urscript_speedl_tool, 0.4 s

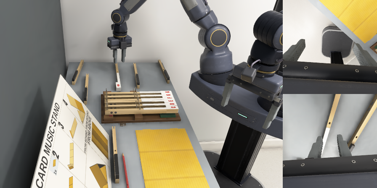R -70 567 1186, 0 100 0, 87 0 50, 32. L 303 387 546, 0 100 0, -68 0 73, 110. Base. Camera 1444, 4 54 84, 100 -7 0

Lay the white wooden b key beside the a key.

speedl(in_tool([0.101, 0.025, 0.070, 0.00, 0.00, 0.71]), a=5) # right
rq_move(181) # right
speedl(in_tool([0.000, 0.000, 0.000, 0.00, 0.00, 0.00]), a=5) # left
rq_move(0) # left
set_base([0.000, 0.000, 0.000])
